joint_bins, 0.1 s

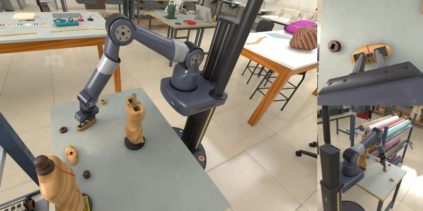R joints 4 74 71 -37 29 -90, 605 -103 762, 16 -30 -94, -88 -47 0, 33. Torso joints 580. Base. Camera 576 607 1448, -40 -65 -65, -89 45 9

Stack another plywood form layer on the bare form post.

128 128 127 129 129 127 0 128 128 128 128
